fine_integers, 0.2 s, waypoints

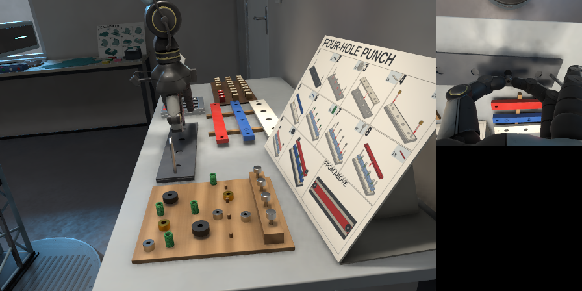R 606 40 53, 0 6 -100, -9 99 6, 10, tips 0 -19 158, 30 118 163, 0 14 160, -30 118 163. Base. Camera 768 -801 360, -7 91 -40, 100 4 -8
60551,4005,5334,-1334,31341,868,999,0,-1914,15801,3034,11773,16314,0,1415,16005,-3034,11774,16314,0,0,0

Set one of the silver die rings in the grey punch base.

60559,4011,4521,-1336,31340,867,0,0,-1651,15682,3034,11754,16345,0,1097,15845,-3034,11755,16344,4,0,2
